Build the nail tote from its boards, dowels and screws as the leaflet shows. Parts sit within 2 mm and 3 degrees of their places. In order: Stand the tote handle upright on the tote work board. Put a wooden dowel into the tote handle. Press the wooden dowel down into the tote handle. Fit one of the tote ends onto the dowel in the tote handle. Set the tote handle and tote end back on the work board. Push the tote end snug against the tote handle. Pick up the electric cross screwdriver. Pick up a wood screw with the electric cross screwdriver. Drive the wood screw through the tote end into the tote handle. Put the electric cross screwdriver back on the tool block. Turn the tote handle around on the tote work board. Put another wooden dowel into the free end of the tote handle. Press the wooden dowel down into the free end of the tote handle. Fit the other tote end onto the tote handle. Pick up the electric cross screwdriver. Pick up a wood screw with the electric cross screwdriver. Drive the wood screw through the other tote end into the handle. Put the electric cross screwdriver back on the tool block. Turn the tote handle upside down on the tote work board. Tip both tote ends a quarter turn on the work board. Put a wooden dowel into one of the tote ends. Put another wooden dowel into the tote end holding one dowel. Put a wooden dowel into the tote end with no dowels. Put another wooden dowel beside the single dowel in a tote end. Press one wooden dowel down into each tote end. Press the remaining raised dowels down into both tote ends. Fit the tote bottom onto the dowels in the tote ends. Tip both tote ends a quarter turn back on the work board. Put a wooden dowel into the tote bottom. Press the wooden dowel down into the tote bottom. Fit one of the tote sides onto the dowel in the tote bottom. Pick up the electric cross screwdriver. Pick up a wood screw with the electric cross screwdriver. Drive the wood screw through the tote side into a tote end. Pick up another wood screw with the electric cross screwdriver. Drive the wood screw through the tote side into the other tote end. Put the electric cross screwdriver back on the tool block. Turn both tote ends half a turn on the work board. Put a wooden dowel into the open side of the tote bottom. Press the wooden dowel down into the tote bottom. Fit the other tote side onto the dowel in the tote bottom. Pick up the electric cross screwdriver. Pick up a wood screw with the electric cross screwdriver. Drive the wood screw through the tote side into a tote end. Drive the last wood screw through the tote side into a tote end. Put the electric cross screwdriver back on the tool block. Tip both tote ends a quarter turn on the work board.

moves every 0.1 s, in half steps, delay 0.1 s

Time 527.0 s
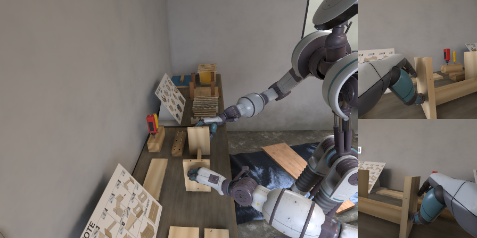C529 R516690531447570452417445510038t520519653i521600655m508554593e660666621 L506691448461569560583555491038t521481653i521401655m509446593e641671346

Ri504497500
Rt521503500 Lt515502499i505505500
Rt521501500i504498500 L503508525t515504499i505503500
R498504478t521500500 L502508522t515504500
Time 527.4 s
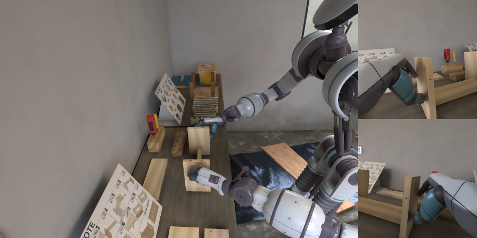C529 R516690531447570452417445510038t520519653i521600655m508554593e660666621 L506691448460569560583555491037t521481653i521400655m509446593e641671346

R499504482 L502508517t514504500
R502504488t521499500i504498501 L502508510t514505501
R501502496t520499500 L502506504i504502500
R502500504t519499500i502499501 L501504496t512506501
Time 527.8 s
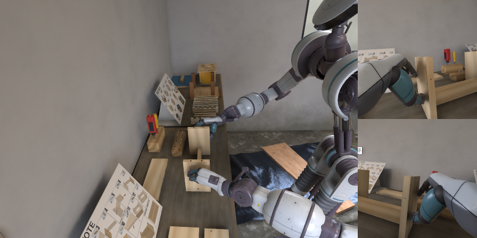C529 R516691532448570451417445509038t522518653i523599655m508554593e660666621 L506691447460569561583556491038t523482653i523400655m509446593e641671345

R501498511t516499499i501500500 L499502489501502498500
R503496515i497501499 L498500483t508506500i498500500
R502494517t507501499i496502499 L499498482t504504500i496498500
R503496513t502501500 L501498486i496498500
